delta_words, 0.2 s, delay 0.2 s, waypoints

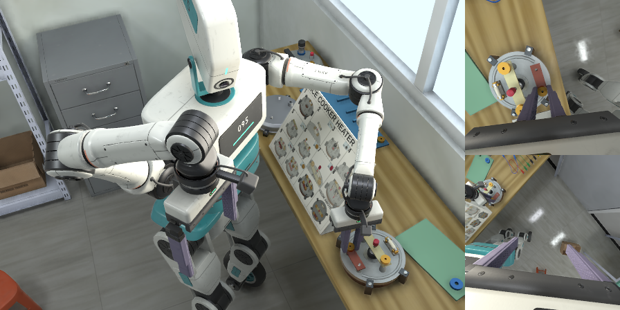R -87 749 507, 0 100 0, -54 0 -84, 128. L 261 1222 790, 0 100 0, -98 0 -19, 24. Base. Camera 1299, -4 72 69, 100 6 0

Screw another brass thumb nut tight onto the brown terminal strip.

R away 1 L up 1 tipaway 0 open 14 B500500500
